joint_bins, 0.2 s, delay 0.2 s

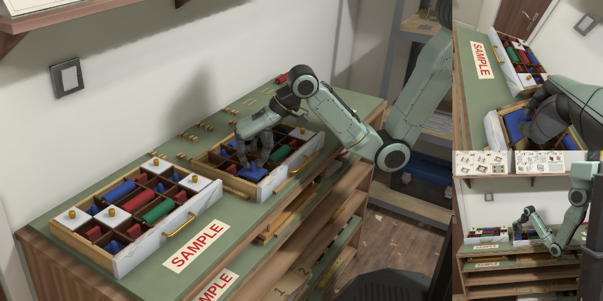R joints -19 13 123 -3 -99 2, 565 175 103, 0 0 -100, 97 26 0, 5, tips 20 39 148, 22 71 150, 9 54 76, -13 51 68. Torso joints 635. Base. Camera 392 1222 777, 20 -84 -51, -97 -23 -1

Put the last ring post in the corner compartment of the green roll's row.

128 127 127 127 130 130 0 128 128 128 128 128 128 128 128 128 128 128 128 128 128 128 128
